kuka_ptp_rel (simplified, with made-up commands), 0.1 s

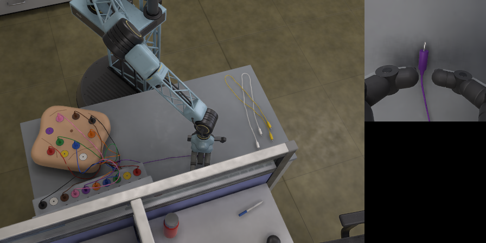R joints -56 65 38 80 -51 50 72, 234 787 27, 6 5 -100, 77 63 8, 16, tips 0 -21 158, 30 124 157, 0 18 160, -30 123 159. Torso joints 543. Base. Camera 952 1186 1811, -39 -28 -88, -67 74 6

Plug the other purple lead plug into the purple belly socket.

PTP_REL {A1 -0.28, A2 0.28, A3 -0.40, A4 -0.22, A5 0.12, A6 -0.21, A7 0.93}
GRIP(15.5)
